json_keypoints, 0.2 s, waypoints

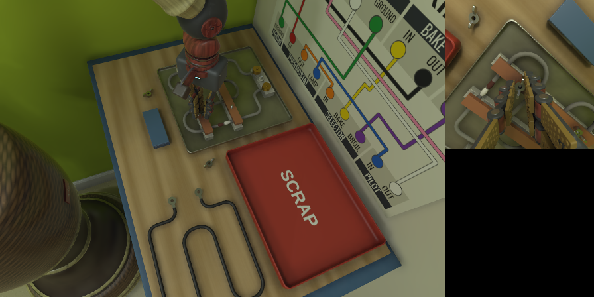R 577 70 75, 0 0 -100, -75 66 0, 14. Camera 473 -305 651, 19 41 -89, 95 -30 7
{"arm": {"points": [576.4, 69.9, 194.8, 589.4, 58.4, 74.9, 564.1, 80.7, 74.8]}}

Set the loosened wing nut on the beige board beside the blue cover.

{"arm": {"points": [575.6, 70.5, 194.6, 590.5, 72.4, 74.6, 561.8, 68.4, 74.5]}}
